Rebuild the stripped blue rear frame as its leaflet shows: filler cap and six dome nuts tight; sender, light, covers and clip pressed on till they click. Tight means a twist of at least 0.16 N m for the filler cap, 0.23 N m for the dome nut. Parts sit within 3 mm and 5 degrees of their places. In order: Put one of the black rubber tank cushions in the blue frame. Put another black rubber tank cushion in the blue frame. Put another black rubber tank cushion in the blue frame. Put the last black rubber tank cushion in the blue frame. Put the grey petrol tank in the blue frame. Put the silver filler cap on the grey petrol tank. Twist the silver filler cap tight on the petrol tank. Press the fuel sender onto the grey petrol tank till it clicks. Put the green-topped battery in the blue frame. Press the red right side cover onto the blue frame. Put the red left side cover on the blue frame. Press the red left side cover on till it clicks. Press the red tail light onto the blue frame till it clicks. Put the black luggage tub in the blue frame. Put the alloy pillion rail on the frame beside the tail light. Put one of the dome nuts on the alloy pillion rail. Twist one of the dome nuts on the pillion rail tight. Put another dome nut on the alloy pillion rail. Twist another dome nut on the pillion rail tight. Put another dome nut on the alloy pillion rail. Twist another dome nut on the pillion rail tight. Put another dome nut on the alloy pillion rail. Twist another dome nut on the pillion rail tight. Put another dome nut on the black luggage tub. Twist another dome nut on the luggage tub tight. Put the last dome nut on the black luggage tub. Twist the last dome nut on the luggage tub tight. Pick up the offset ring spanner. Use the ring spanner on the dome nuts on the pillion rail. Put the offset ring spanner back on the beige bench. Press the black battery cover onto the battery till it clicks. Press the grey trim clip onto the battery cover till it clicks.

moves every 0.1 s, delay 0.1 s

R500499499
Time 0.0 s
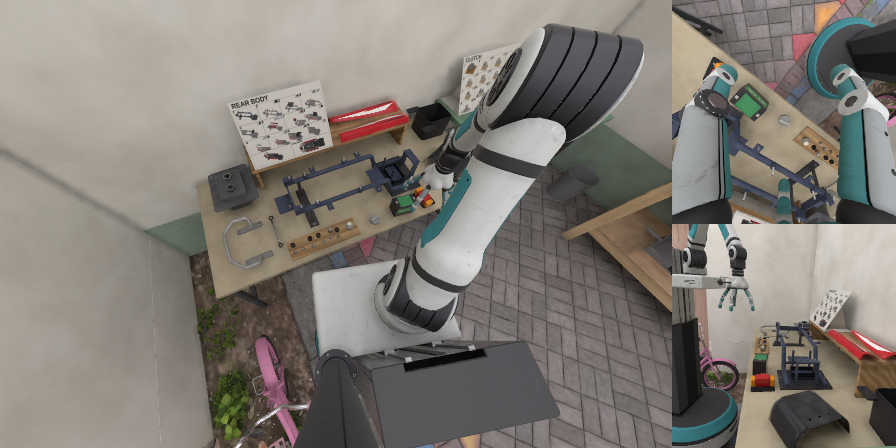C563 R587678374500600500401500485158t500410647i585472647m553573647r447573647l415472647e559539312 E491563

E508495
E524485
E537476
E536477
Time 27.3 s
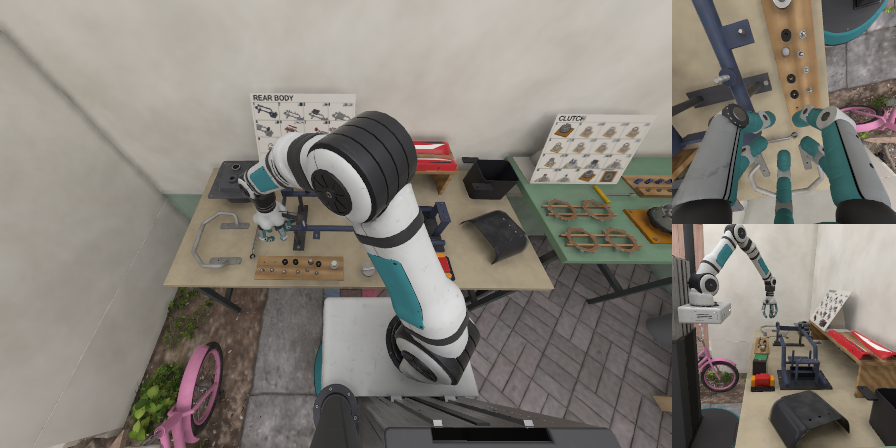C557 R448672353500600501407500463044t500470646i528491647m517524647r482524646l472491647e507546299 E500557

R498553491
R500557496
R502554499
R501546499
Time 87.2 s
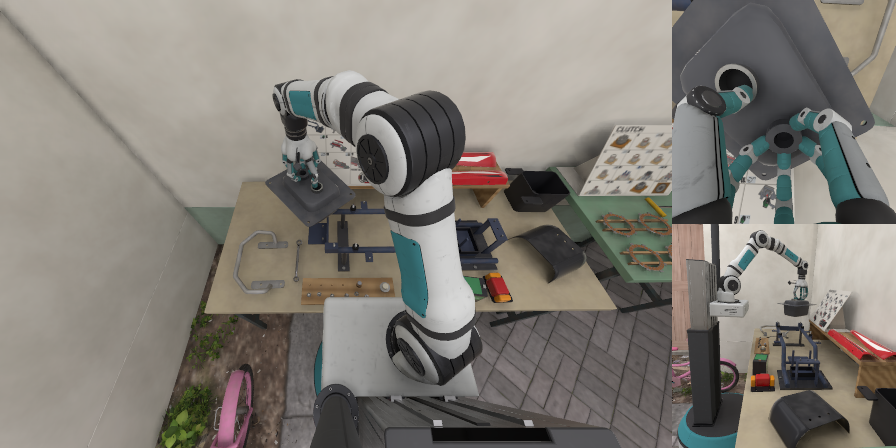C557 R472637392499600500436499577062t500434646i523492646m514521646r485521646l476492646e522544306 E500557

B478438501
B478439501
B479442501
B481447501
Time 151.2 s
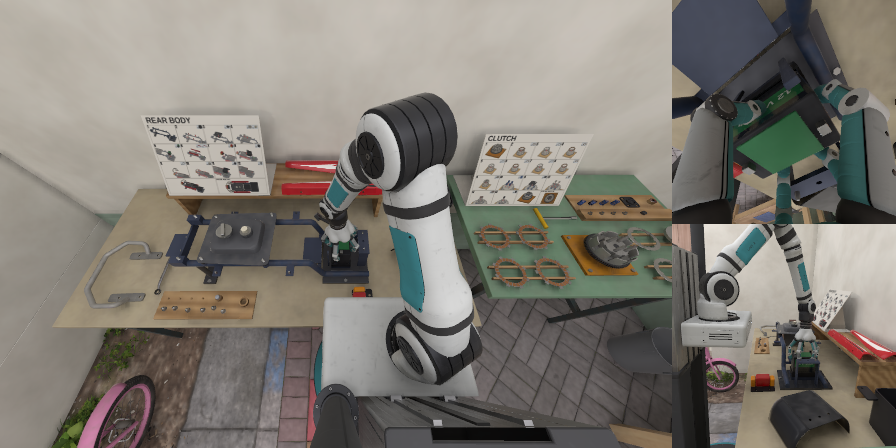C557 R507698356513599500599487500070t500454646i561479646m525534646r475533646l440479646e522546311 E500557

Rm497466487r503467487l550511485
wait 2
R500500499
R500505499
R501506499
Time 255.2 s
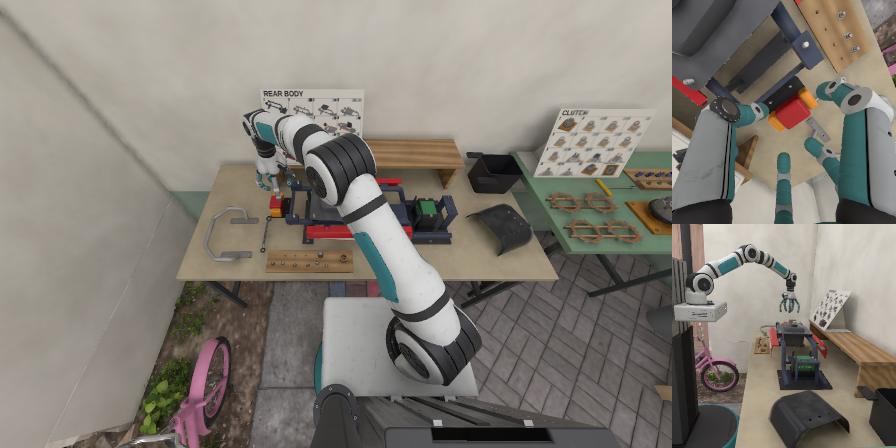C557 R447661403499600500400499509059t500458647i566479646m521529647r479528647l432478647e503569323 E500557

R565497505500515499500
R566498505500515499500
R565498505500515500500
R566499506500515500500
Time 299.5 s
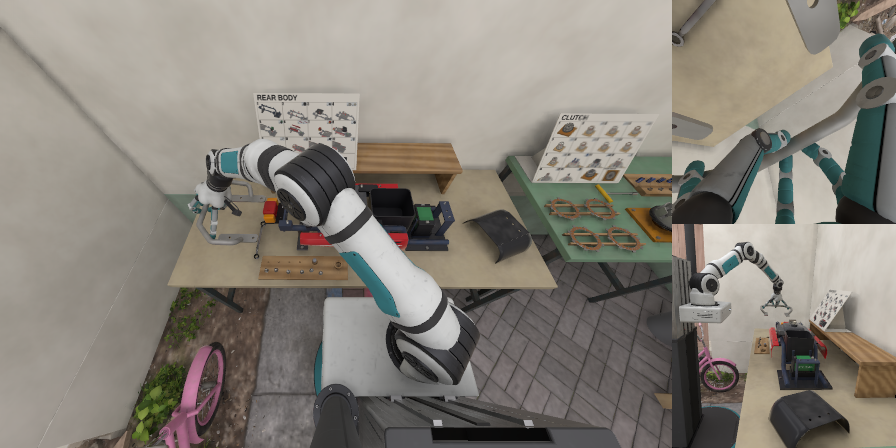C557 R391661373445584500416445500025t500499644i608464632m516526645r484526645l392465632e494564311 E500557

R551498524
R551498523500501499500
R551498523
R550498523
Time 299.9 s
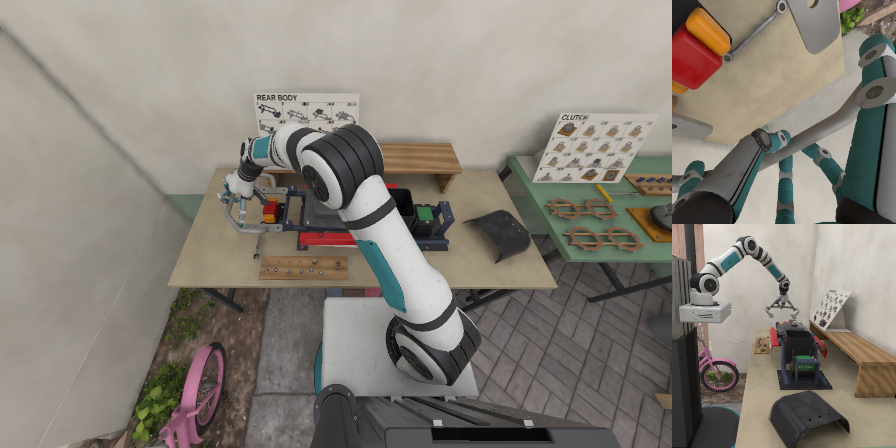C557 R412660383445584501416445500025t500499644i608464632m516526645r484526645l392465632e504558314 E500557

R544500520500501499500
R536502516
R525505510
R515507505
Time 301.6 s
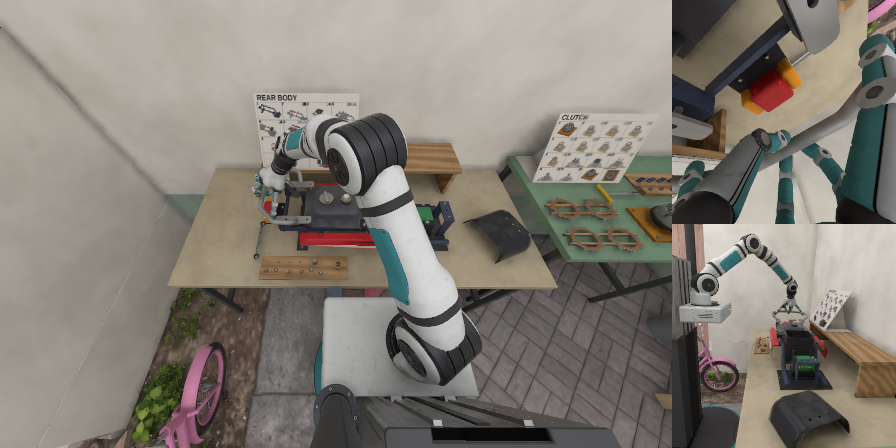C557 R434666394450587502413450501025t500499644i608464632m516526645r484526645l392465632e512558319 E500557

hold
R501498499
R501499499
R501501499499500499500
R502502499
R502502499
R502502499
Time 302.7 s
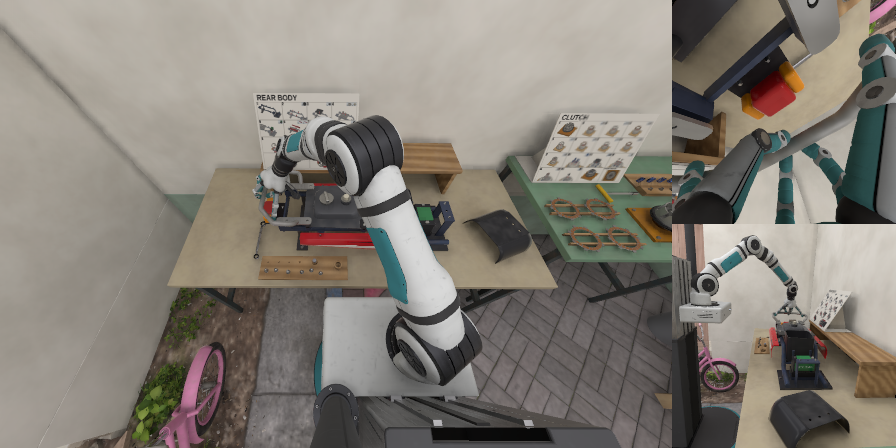C557 R434669394450587501413450501025t500499644i608464632m516526645r484526645l392465632e511559320 E500557

R502500498
R502504498
R501505499
R501503499
R502501499
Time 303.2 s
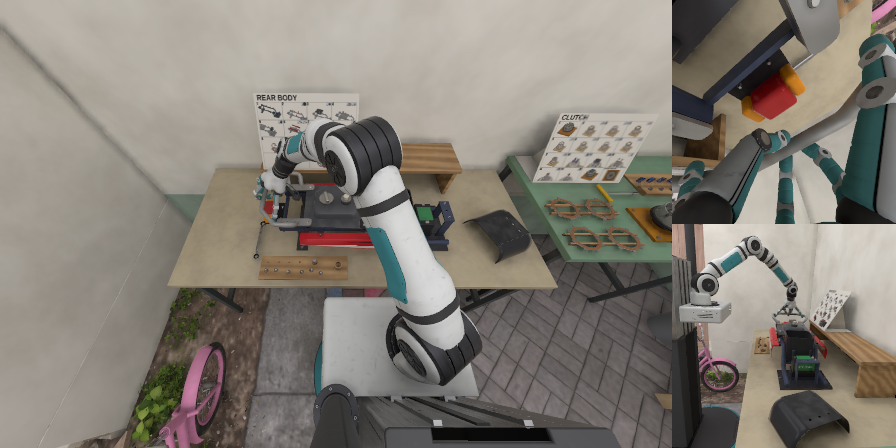C557 R434671394450587501413450502025t500499644i608464632m516526645r484526645l392465632e511560321 E500557

R502500498
hold
hold
R501500499500500500500t500517487i502500499m491482491r509482492l497499498
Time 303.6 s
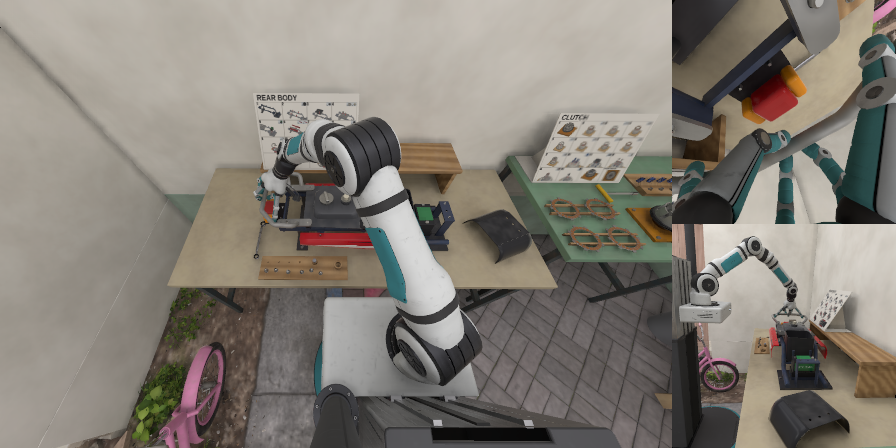C557 R434672394450587501413450501025t500499644i609464632m516526645r484526645l392465632e510561321 E500557

Rt500496501i496502503m500495500r499495501l504501503
Rt500457511i486505510m517517507r483517507l513504510
R502500499500500500500t500424507i482507512m532538504r468538504l519507513
Rt500429500i482507511m533543499r468543498l519507511
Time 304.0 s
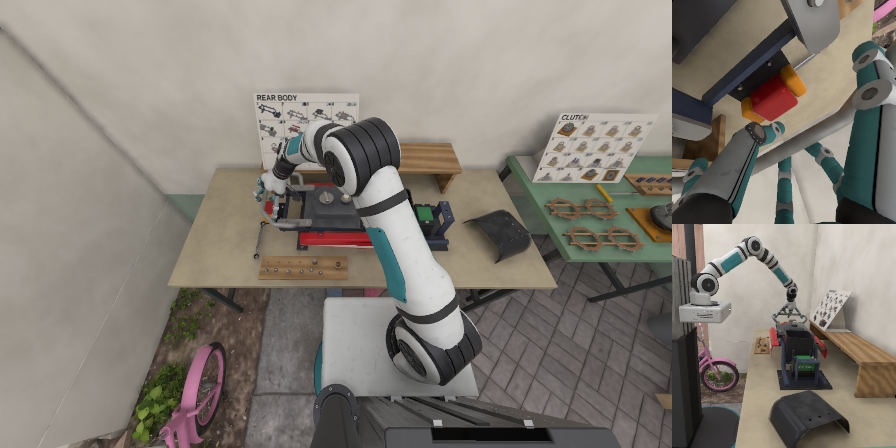C557 R434672395450587501413450501058t500474653i601467638m524534651r475534651l399467638e510561322 E500557

Rt500455492m522530494r478531494
Rt500480494l506502503
Rm504506498
Rt500496498
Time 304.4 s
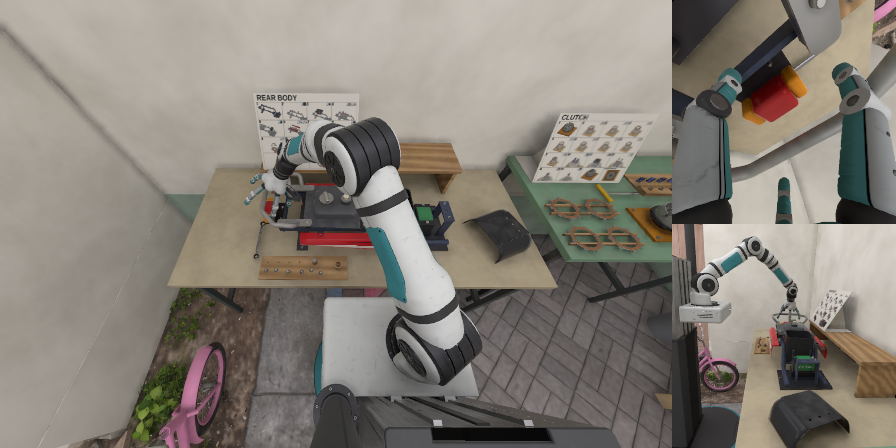C557 R434672394450587501414450501158t500413648i587472646m552571647r448572647l414472646e510561322 E500557

Rt500497499
R503494499t500499499
R507488499
R512481499
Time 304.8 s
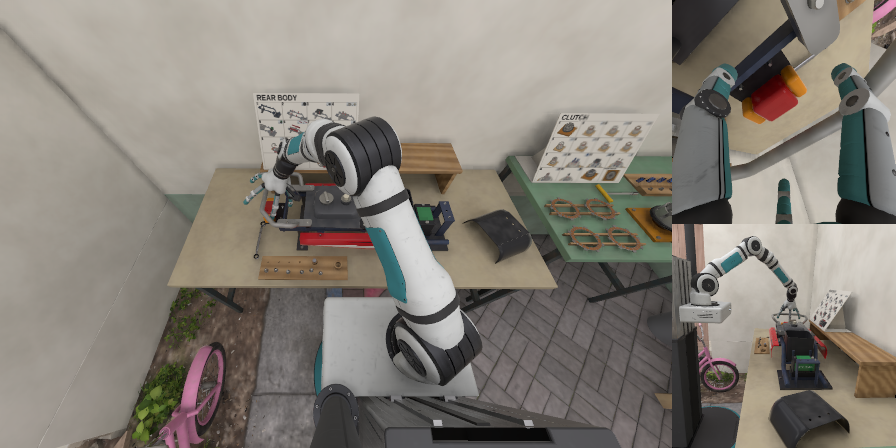C557 R435671394450586501414450501158t500410647i586472646m553573647r447573647l414472647e511560321 E500557

R515476498
R514475499
R513478499
R509485499
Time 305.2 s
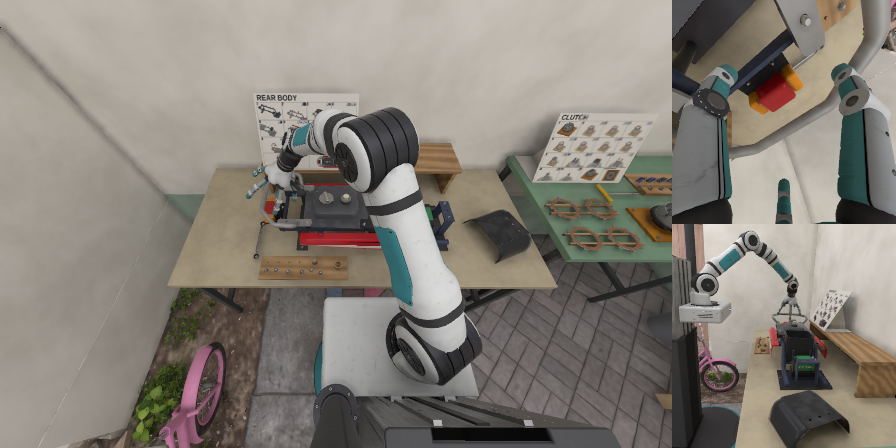C557 R440662394450586501414450501158t500410646i586472646m553573647r447573647l414472647e515555318 E500557

R504492499
hold
hold
hold
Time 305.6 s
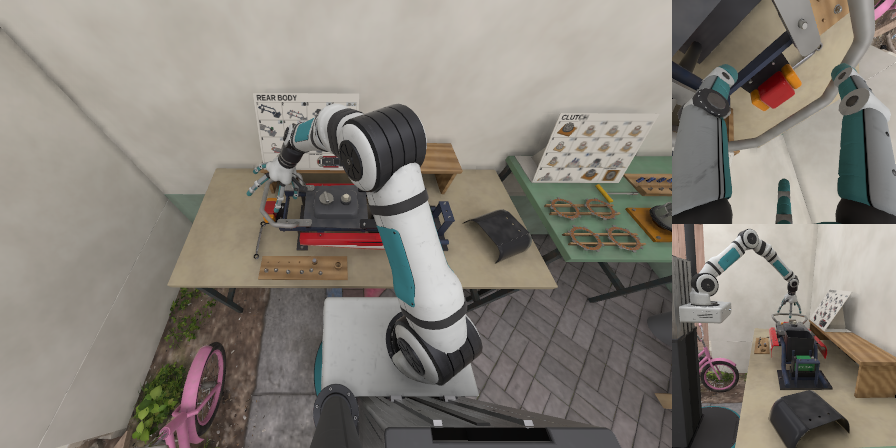C557 R441659394450587501413450501158t500410646i586472646m553573647r447573647l414472647e516553317 E500557

Rt500503500i495501501m499499499r502497500l504501500
Rt500522506i482506505m489485505r511485505l518506505
Rt500530507i482506505m489485505r511485505l518506505
Rt500530505i482506504m489485504r511485504l518506504
Rt500530501i482506502m489484502r511484502l518506502
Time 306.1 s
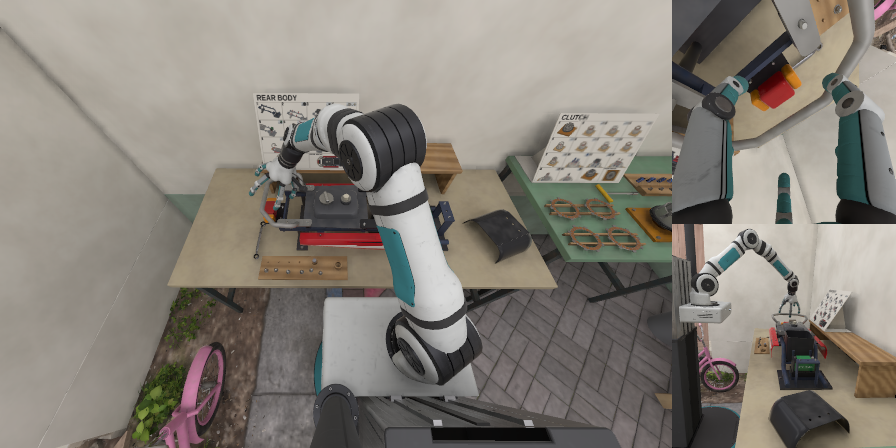C557 R441659394450587501413450501133t500430652i573476650m545563650r455562650l428476650e516553317 E500557

Rt500524499i482506501m489484501r511484501l518506501
Rt500519497i482506500m489484500r511484500l518506500
Rt500512496i482506499m489485499r511485499l518506499
Rt500511495i482506498m489485498r511485498l518506498
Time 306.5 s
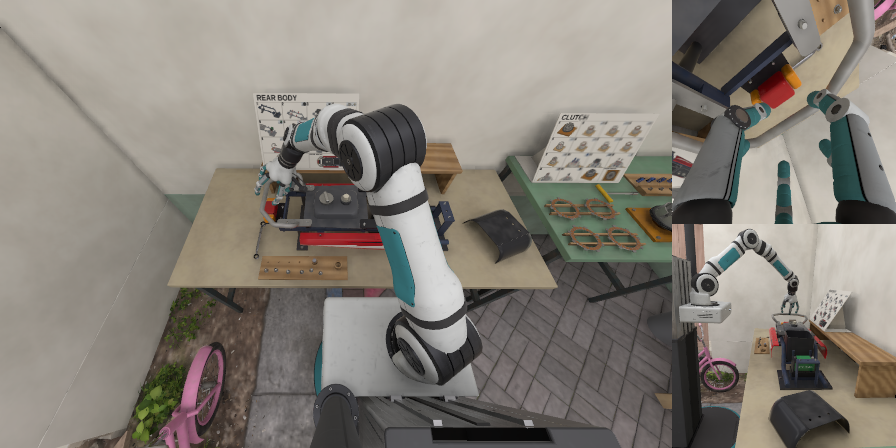C557 R441659394450587501413450501081t500463652i551483652m532544652r468543652l449483652e516553317 E500557

Rt500507496i482506497m489485497r511485497l518506497
Ri486505496m491488496r509488496l514504496
Ri490503496m493491496r506492496l509503496
R501498497500500499500t500503499i492502497m494493497r505493497l508503497
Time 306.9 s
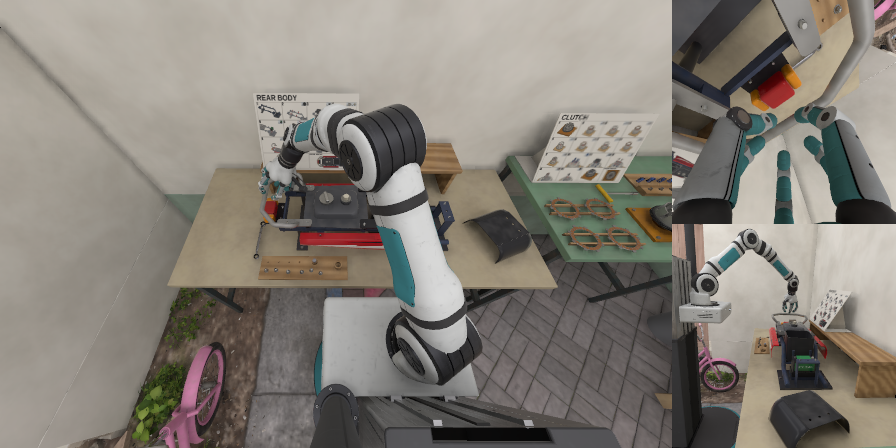C557 R441659394450587501413450501042t500473647i529491648m518525649r482524649l472491649e516553317 E500557

R499495484499502496500t500506500i492502499m495493499r505493499l508503499
R495492469498504493500i495502500
R491489455497506489500t500505500i495502500m497496500r503496500l505501500
R489489446497508485500t500503499i495502498m497496498r503496498l505502498
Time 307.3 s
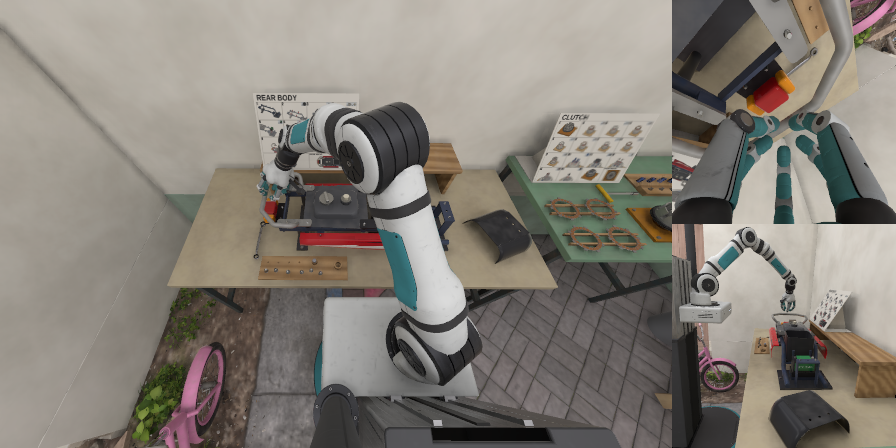C557 R440658388455589501411455505028t500478647i521493647m513518647r487518647l479493647e516550312 E500557

R486491440497509484500t500508496i489504494m493490494r507491494l511504494
R484494439497509484500t500500501i499500500m500499500r501500500l501500500
R484501443497509484500l497499502
R485510448497509485500t500497502m503504503r497504503
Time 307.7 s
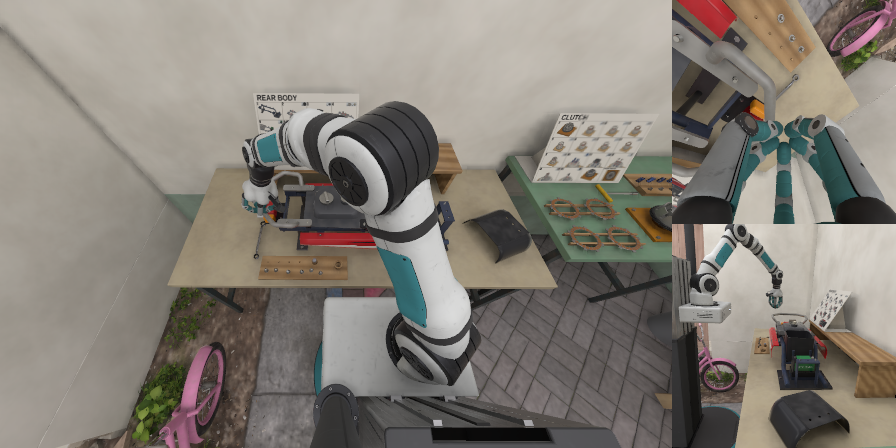C557 R435655364475597501405475518013t500484645i514496644m508511644r492512644l487496644e512543299 E500557

R488525458498507489500t500499500m501502501
R491537469499505492500
R494550479499504494500
R496558485500502496500
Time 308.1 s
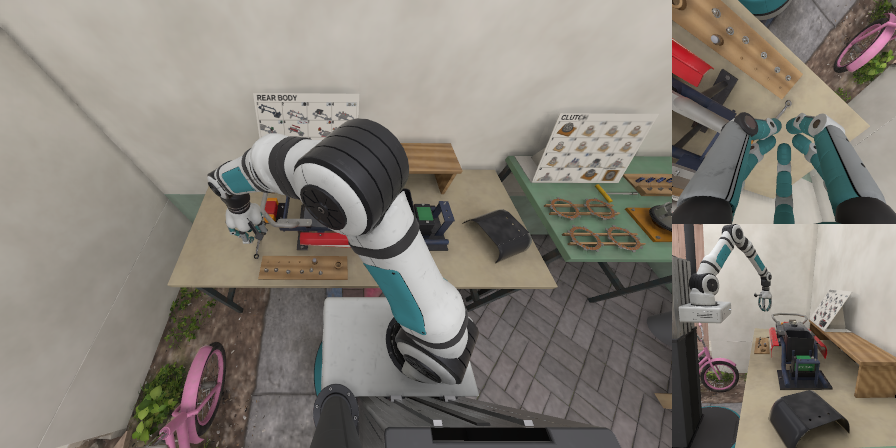C557 R429665347493600501404493528022t500481647i517494646m511515647r489515647l482494647e503546295 E500557

R497561488500502498500
R498560489500502498500
R499554491500501498500
R499546492500501499500
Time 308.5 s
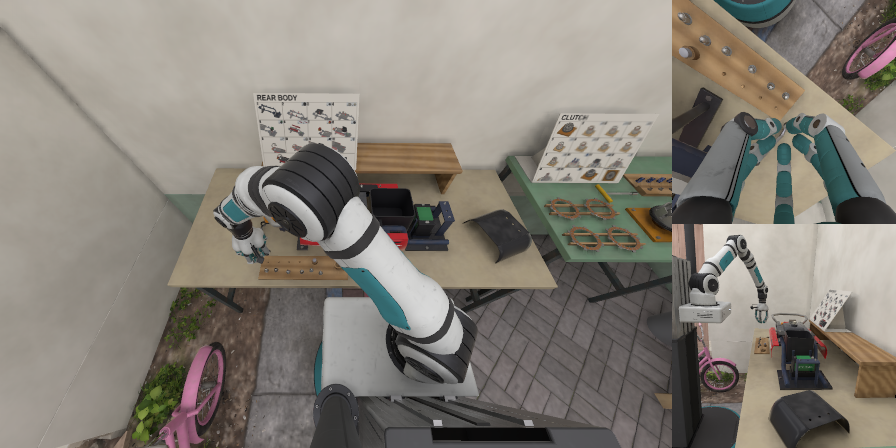C557 R428694341499600500405499532022t500481647i517494646m511515647r489515647l482494647e489561301 E500557

R499535494
R500526497500500500500
R501518499
R502512499
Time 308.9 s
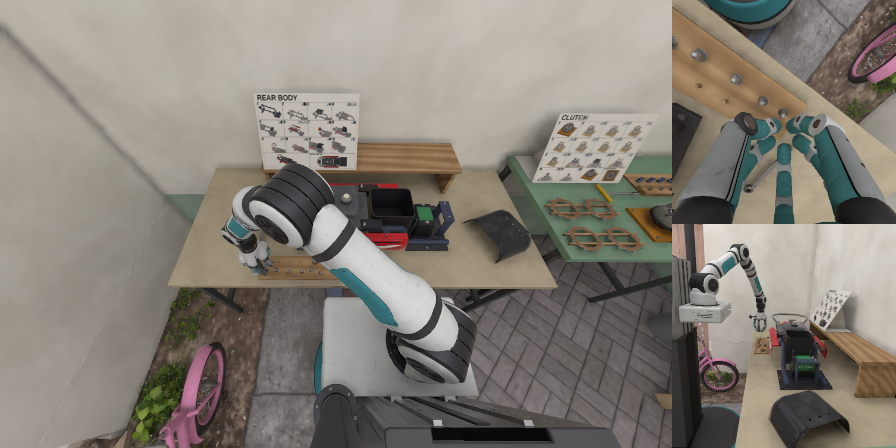C557 R427708339500600500405500532022t500481647i517494646m511515647r489515647l482494647e484569303 E500557

R501505499
hold
hold
hold
hold
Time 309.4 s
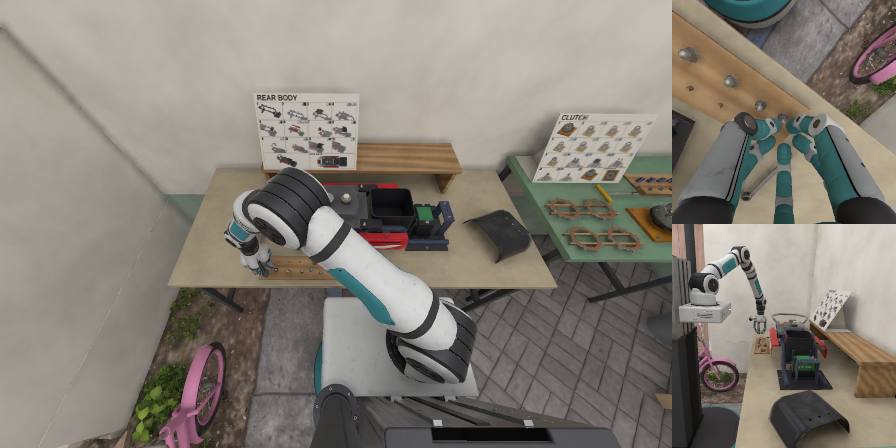C557 R427711339500600500405500532022t500481647i517494646m511515647r489515647l482494647e483570303 E500557

R501506500
R501513500
R502518500
R502518500
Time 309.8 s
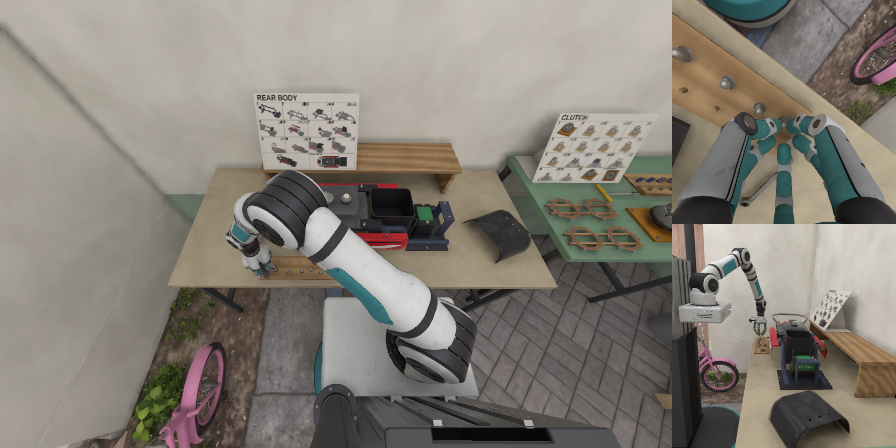C557 R427714339500600500405500532022t500481647i517494646m511515647r489515647l482494647e482572304 E500557

R501516499
R501512499
R501505499
hold
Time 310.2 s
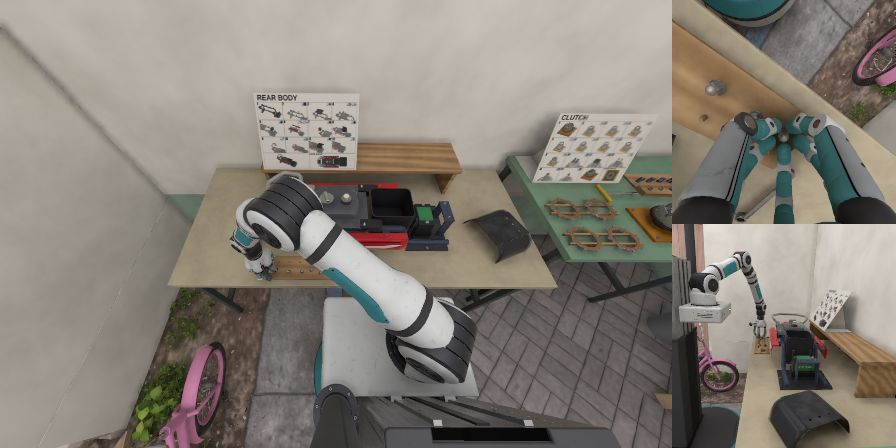C557 R428721339500600500405500532022t500481647i517494646m511515647r489515647l482494647e480577306 E500557

hold
Rt500502500i499500500m499499500r501498500l502500500
Rt500505500i496501500m497496500r503496500l505501500
Rr503496500
Rt500505500i496502500m497496500r503496500l505502500
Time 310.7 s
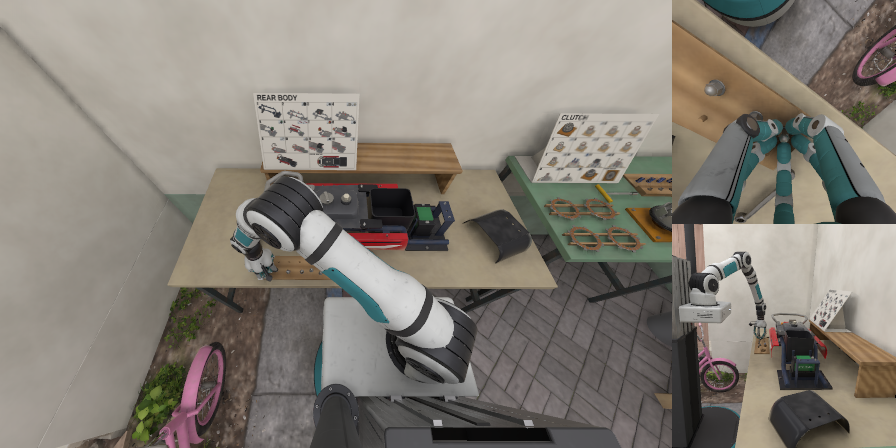C557 R427721339500600500405500532016t500484647i516495647m510513647r490513647l485495647e480577306 E500557

Rt500505500i496502500m497496500r503495500l505502500
Rt500505500i495502500m497496500r503495500l505502500
Rt500501499i499500499m499498499r501498499l502501499
Rt500505496i493502495m495494495r505494495l507502495
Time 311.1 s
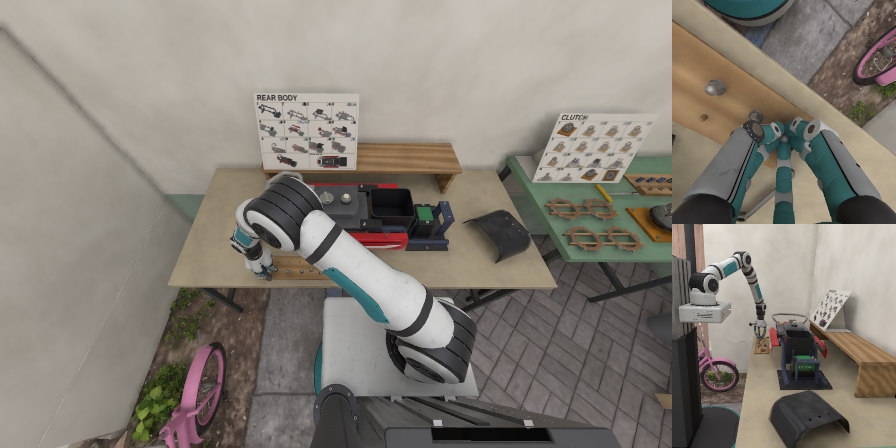C557 R427721339500600500405500532010t500487648i513496648m508511648r492510648l488496648e480577306 E500557

Rt500509494i488504492m492489491r508489491l513504491
Rt500512494i485505491m490486490r510487490l516505490
Rt500511494l514505491
Rt500509495i488505493m493489492r508490493l511504493
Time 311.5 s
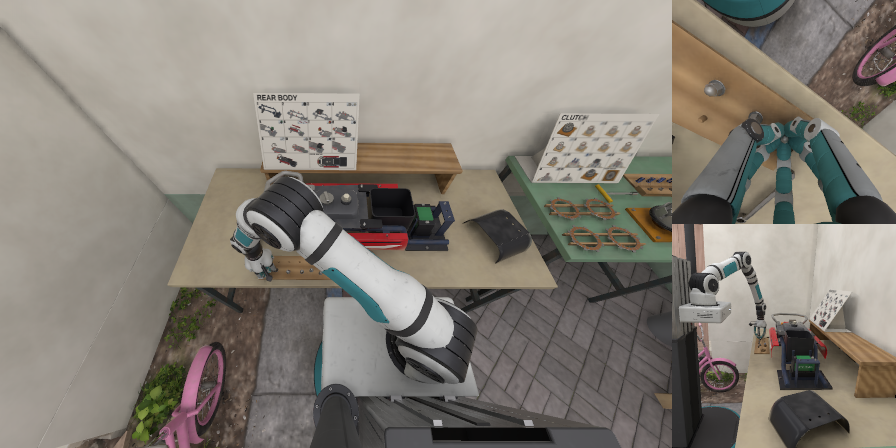C557 R428721339500600500405500532007t500489646i512495646m507510646r493509646l490496646e480577306 E500557

Rt500507496i490505494m495490494r506492494l509503495
hold
hold
hold
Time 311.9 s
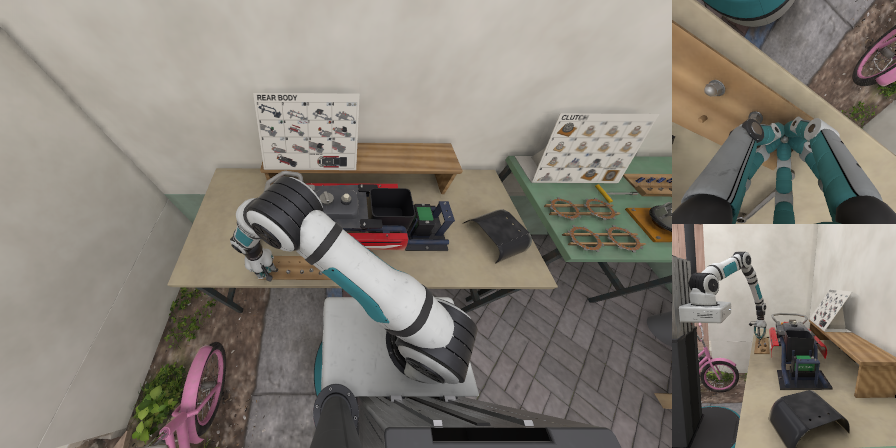C557 R428721339500600500405500532008t500488646i512496646m507510647r493509646l490497646e480577306 E500557

R501484500
R502467501500499500500
R505452502500498500500t500508496i489505494m494489493r507491494l510503494
R507444502500498500500
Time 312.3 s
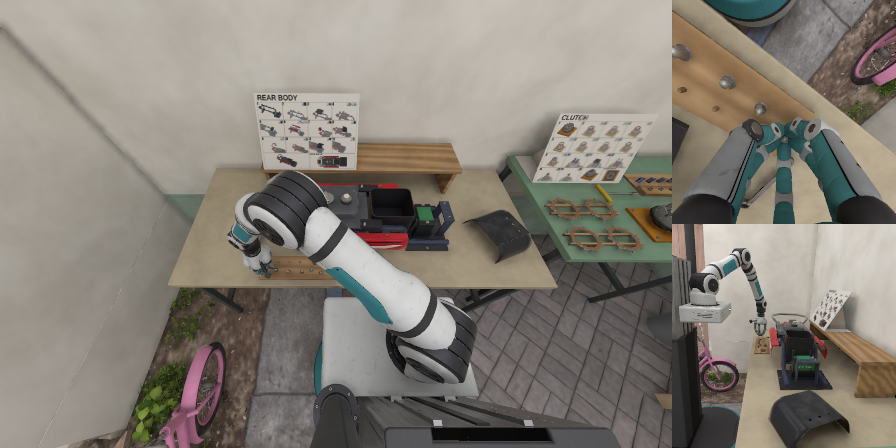C557 R428709340500600500405500531008t500488646i512496646m507510647r493509646l490496646e484569304 E500557

R508438503500497500500t500509495i487505492m493487492r508490493l512504493
R508436504500496500500t500510494i486506491m492486491r508488492l513504492
R508436505500496500500t500511493i485506490m492485490r509488491l514504491
R509436506499496500500
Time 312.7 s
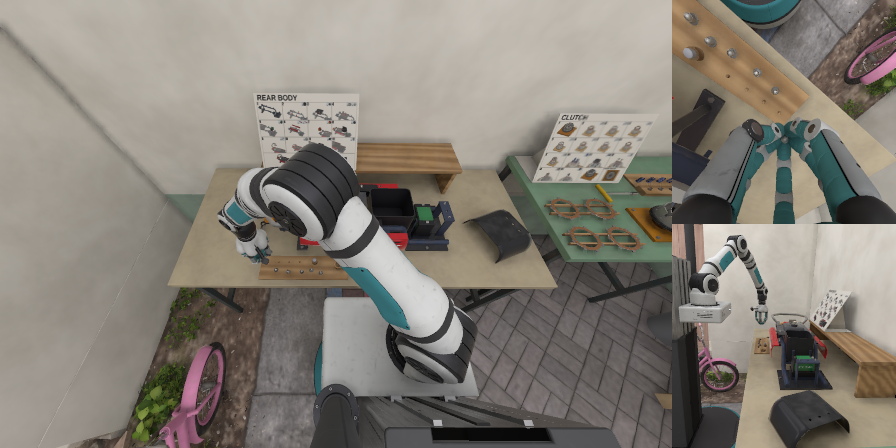C557 R431683342499600500403499526007t500489646i512496646m507510647r493509646l490497646e496553298 E500557

R513441508499494500500t500510494i486506491l513504492
R518448511500492500500
R526461517500488500500
R535473524499483500500
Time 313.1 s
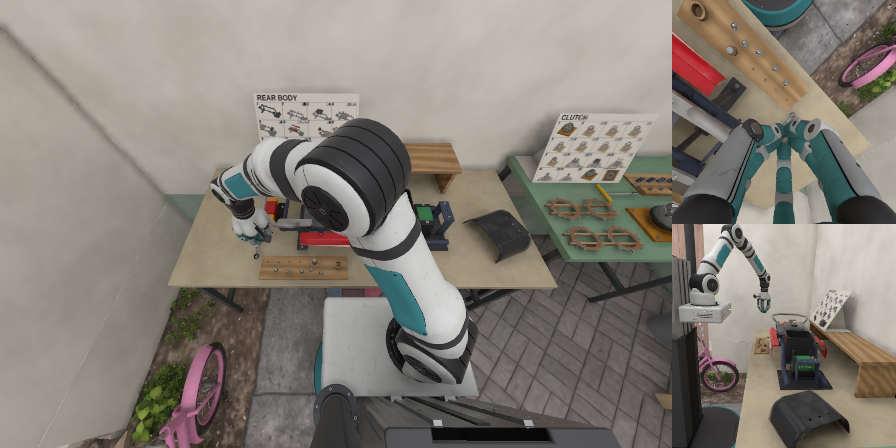C557 R437663346498600500401498517007t500489646i512496646m507510647r493509646l490497646e505545294 E500557

R544487531499479501500
R550498535500476502500
R552505536500475502500
R550508535500475501500
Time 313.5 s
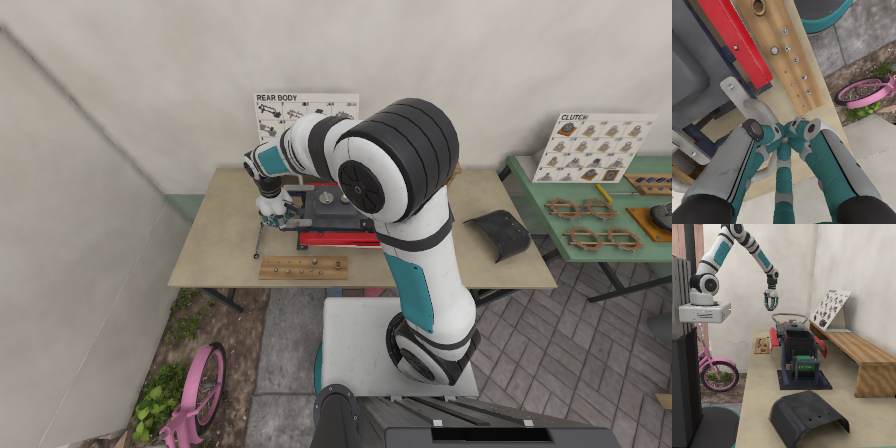C557 R458659361496600498402495480007t500489646i512496646m507510647r493509646l490497646e517540298 E500557

R543511529500479501500
R534513522501483501500
R522514514501489501500
R511513507501494500500i486508491
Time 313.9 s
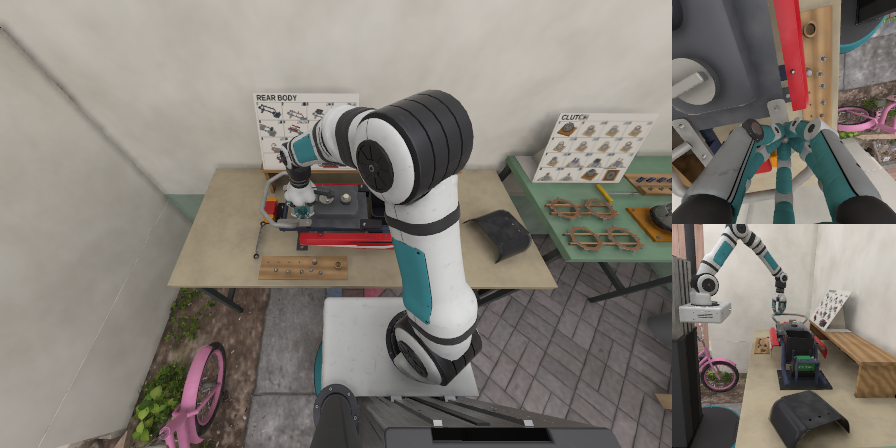C557 R472664371495600497410494457007t500489646i512496646m507510647r493509646l490497646e520541302 E500557

R504512502
R501509499
hold
R501500499
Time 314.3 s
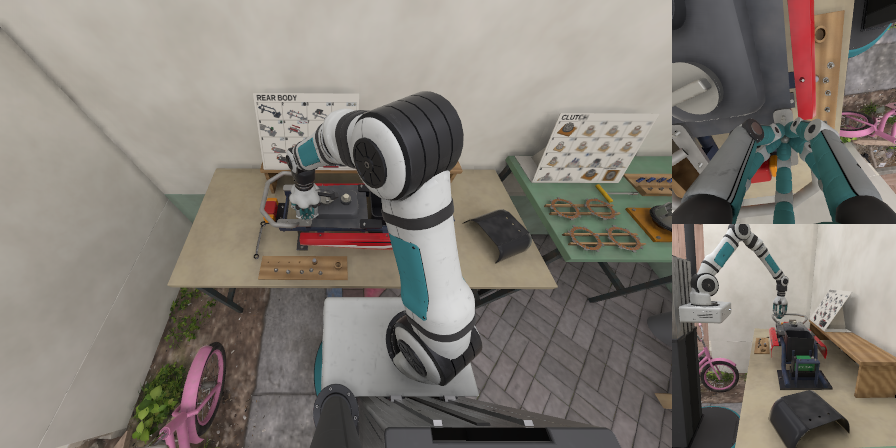C557 R474669372495600497411494455007t500489646i512497646m507510647r493509646l490497646e520543305 E500557

hold
hold
hold
R501508499
R500517499i485506490m493484489
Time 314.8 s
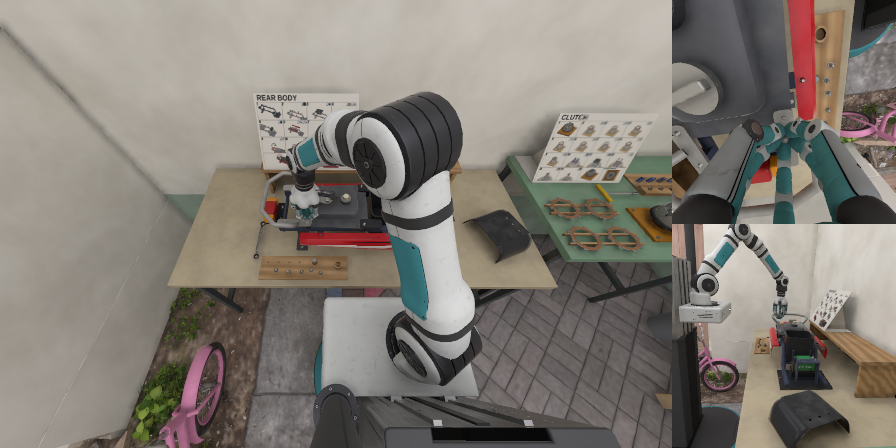C557 R474669372495600497411494455007t500489646i512497646m507510647r493509646l490497646e520543305 E500557

R500517499
R500510500
R501504499
hold
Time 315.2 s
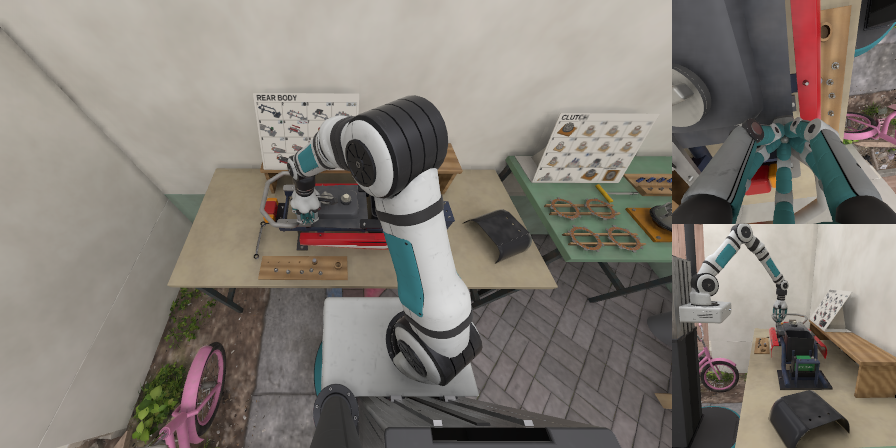C557 R473676372495600497411494455007t500489646i512496646m508510646r493509646l490497646e518546308 E500557

hold
Rm492485490l512504493
hold
R500501499
R500503500
R500504500
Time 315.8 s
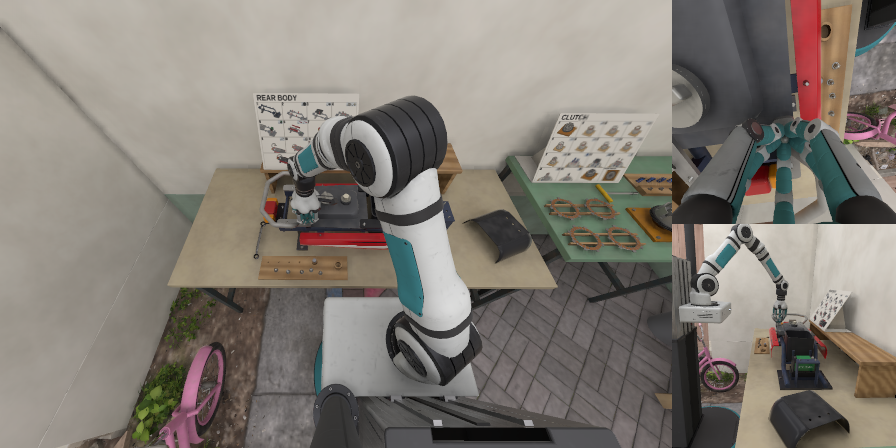C557 R473676372495600497411494455007t500489646i512496646m508510646r493509646l490497646e517547309 E500557

R501503499
R501502498
hold
hold
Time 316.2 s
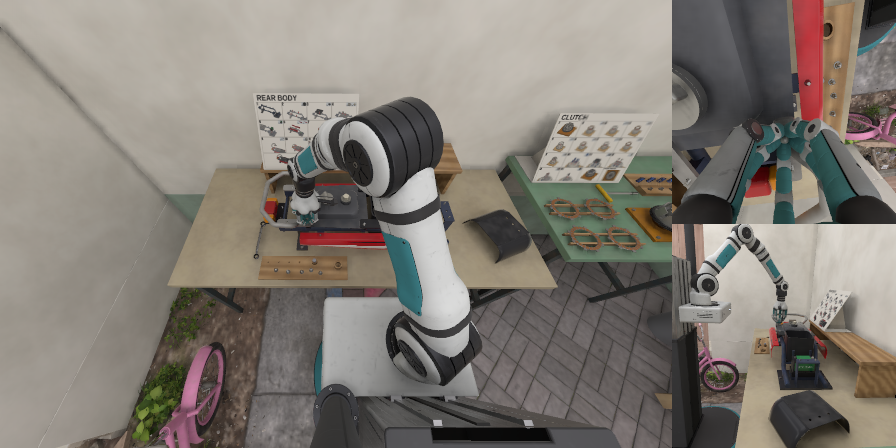C557 R473677372495600497411494455007t500489646i512496646m508510646r493509646l490497646e517547309 E500557

Ri486508491m491485490r510489492
hold
hold
R501499500500501500500t500505498i492504496m495492495r505494496l506502497
R501499500500502500500t500499500i499499500m500499500r500500499l500499500
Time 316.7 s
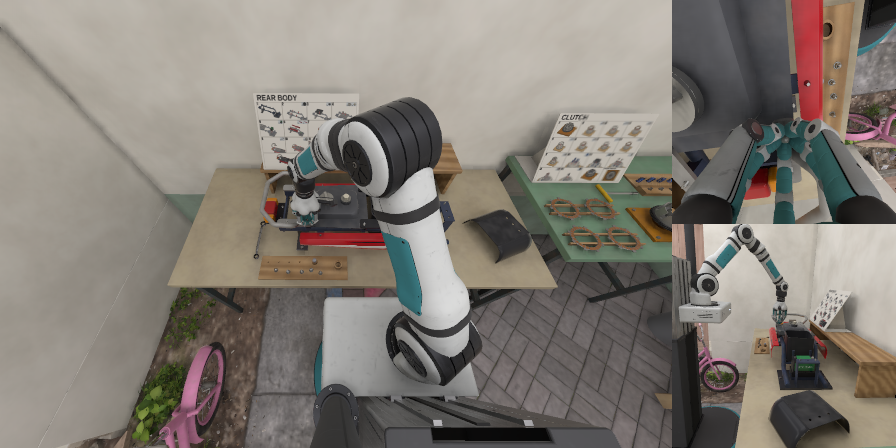C557 R473678372495600497411494455008t500489646i512496646m508511647r494510647l490497646e517547310 E500557

Ri500499500m501500500r499500500l499500500
Rm500500499r499500499
R501499499t500499500i500500499m500500499r499500500l499500500
Ri501500499m500500499r499501500
Rt500497500i503499499m502502500r498503500l497499500
R501498498500499501500i503499499m502502499
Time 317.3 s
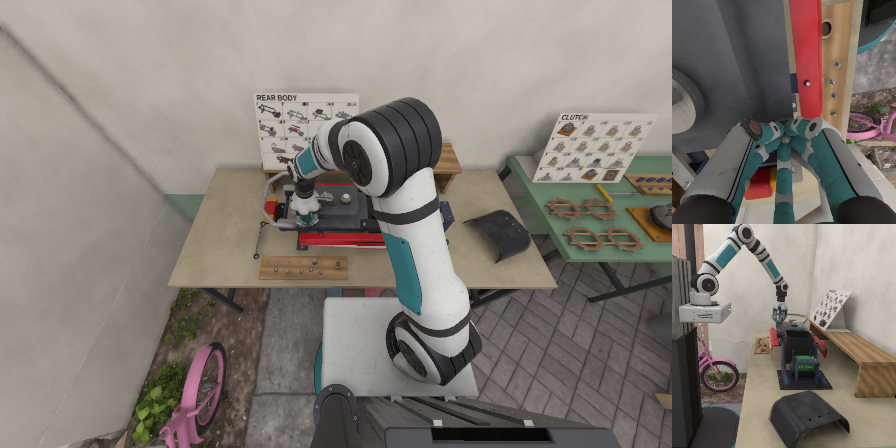C557 R473678372495600497410494456013t500487646i514495646m510513647r492511647l488496647e517547310 E500557

Rr499502500
R500498498500499500500t500498500i500500501m500501500r499501500l497499500
R500498499
hold
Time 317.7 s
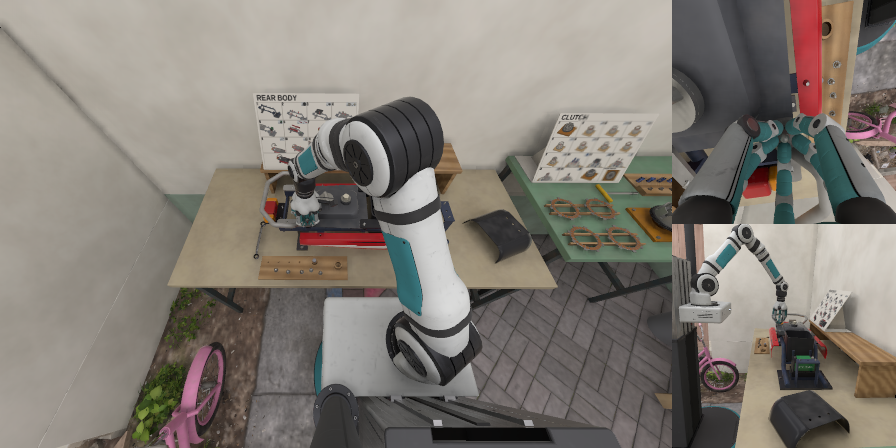C557 R473678372495600497411494455018t500484646i517494646m511514646r491514647l485495646e517547309 E500557

hold
Ri501500500
Rt500501500i498501500m499498500r501498500l501500500
Rt500504500i495502500m497496500r503496500l504501500
Rt500504500m497496500r503496500
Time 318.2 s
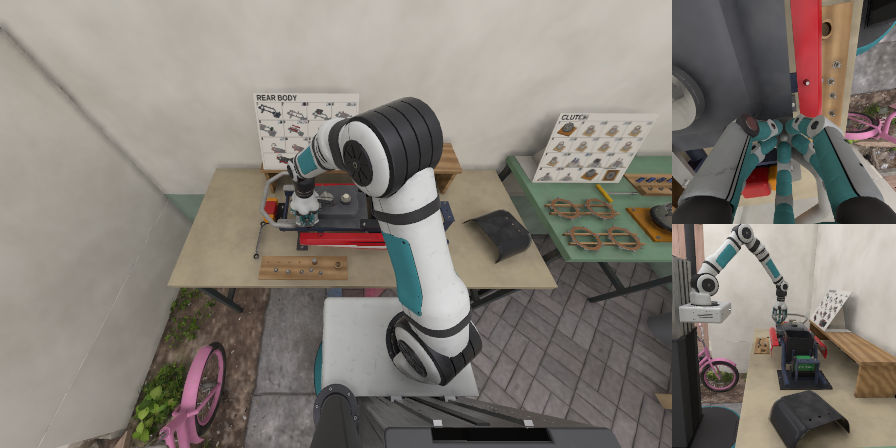C557 R473677372495600497411494455017t500484646i516495647m510514647r491513647l484495646e517547309 E500557

Rt500504500i494502500m497495500r503495500l505502500
Rt500504500i500500499m496495500r503495500l505502500
Rt500499500m499499499r501499499l505502500
Rt500502499i495502498m497497498r502497498l502501499
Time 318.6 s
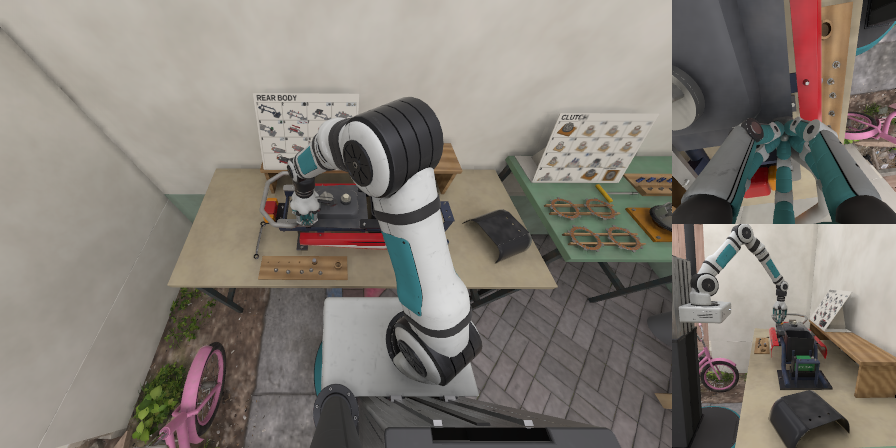C557 R473677372495600497411494455010t500487647i514495648m508511648r493510648l488496648e517547309 E500557

Rt500506497i488504495m494492494r506492495l507502495
Rt500509495i485505492m492488492r508489492l511503492
hold
R501499499500503500500
R501499499499521500500i487506492
R501499499498541499500i487507493r508491493l510503494
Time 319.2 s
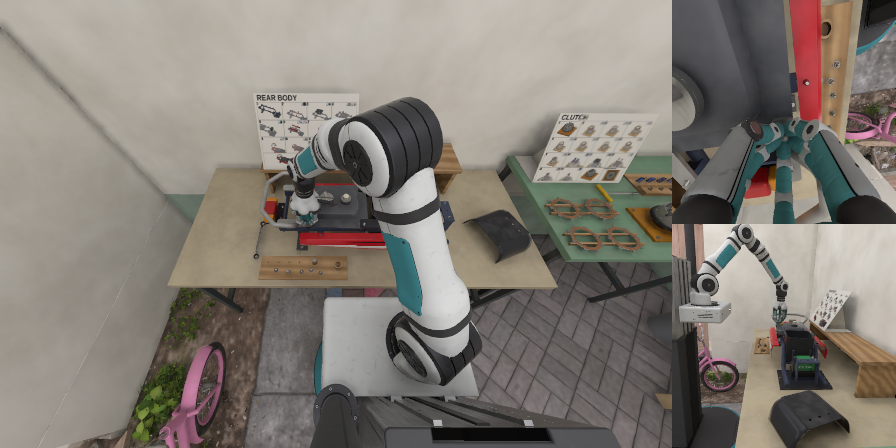C557 R473677372495600497410494457007t500488646i512495647m507510647r493508647l490497646e517547309 E500557

R501499499497550498500
R501499499497552498500t500509495i485507491m493487492r508489492l512503493
R500499498498552499500t500510494i483508489m492486490r509487491l513504492
R500499498498552499500t500511494i482508488m491485490l514504491
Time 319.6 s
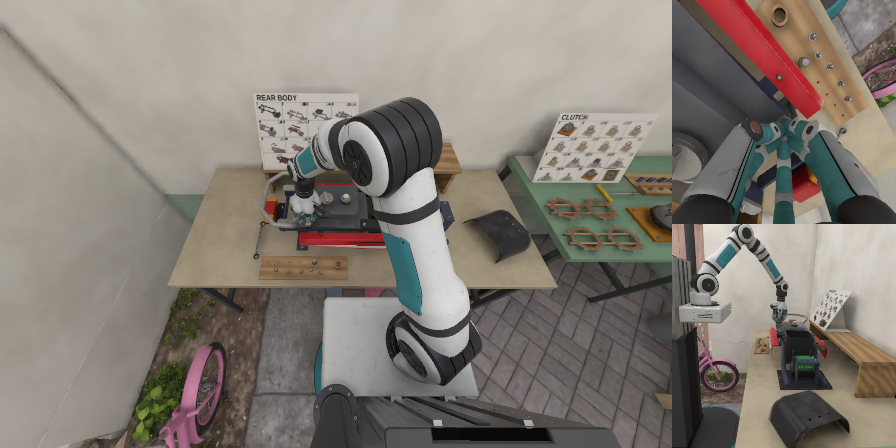C557 R473678372495600496402496522007t500488646i512495648m507510647r494509647l490497646e517547309 E500557

R500499499497552498500i483508489m492485490r510487491
R500499499497552498500
R500499499497552499500
R500499499497552499500
